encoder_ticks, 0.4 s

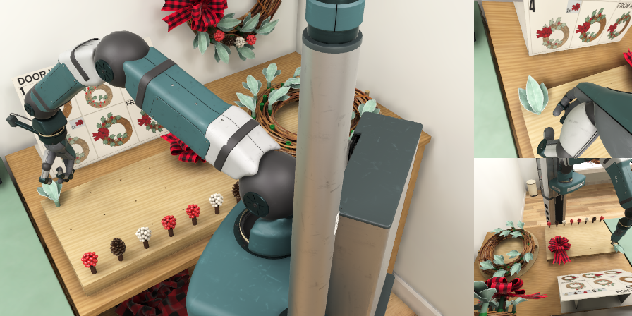R joints 9 59 70 52 82, 675 -67 79, 1 60 -80, -3 -80 -60, 14, tips 17 27 106, 17 67 107, 6 43 74. Torso joints 717. Base. Camera -165 583 940, 34 -69 -64, -91 -42 -3
2156,2714,2848,2635,2980,14,17,27,106,17,67,107,6,43,74,717,0,0,2048

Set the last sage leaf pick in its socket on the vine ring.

2156,2723,2848,2622,2981,14,17,27,106,17,67,108,5,43,75,717,0,0,2048
